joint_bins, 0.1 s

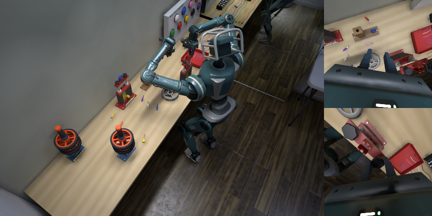R joints 122 35 -99 114 -62 89 1, 365 -105 298, 0 0 -100, 97 -25 0, 33. L joints 109 42 -77 115 95 -95 -121, 432 126 348, 37 -10 -92, -26 -97 0, 35. Torso joints 369. Base. Camera -563 1029 1521, 44 -38 -81, -67 -74 -1

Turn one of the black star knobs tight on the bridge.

128 127 128 128 128 128 128 2 128 128 128 128 128 128 128 82 128 128 128 128
